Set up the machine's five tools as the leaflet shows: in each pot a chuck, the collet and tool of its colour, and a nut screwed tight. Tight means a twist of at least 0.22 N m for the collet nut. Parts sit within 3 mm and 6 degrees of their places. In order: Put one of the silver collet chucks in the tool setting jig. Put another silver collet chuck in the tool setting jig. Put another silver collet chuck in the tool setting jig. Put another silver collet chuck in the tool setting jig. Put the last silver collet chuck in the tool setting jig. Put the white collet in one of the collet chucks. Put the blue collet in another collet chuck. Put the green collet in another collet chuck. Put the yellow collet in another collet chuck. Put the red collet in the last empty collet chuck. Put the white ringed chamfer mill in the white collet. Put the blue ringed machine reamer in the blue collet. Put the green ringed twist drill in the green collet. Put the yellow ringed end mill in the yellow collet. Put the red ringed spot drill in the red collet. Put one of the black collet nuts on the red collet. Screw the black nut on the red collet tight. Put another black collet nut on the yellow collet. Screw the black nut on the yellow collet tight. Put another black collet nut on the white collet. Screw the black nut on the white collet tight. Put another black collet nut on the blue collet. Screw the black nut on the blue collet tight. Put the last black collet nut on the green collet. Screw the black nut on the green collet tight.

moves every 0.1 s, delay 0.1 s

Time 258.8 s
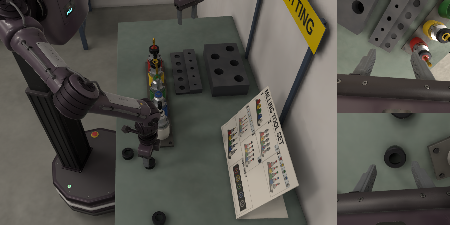C551 R479780419499600499523501597065e438655388 L518718559500600500418500443065e466629606

L498499499
R499499499
hold
hold
hold
R499499499
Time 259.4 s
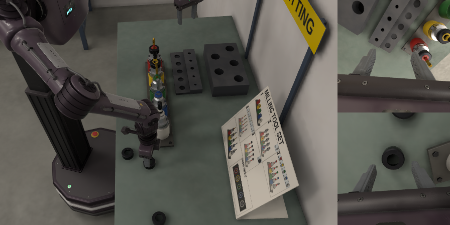C551 R479782420500600499519501598065e438656389 L518718559500600500418500443065e465629607

R499500498 L499499498
R499500498
hold
hold
R498509500501500500500
R496519501
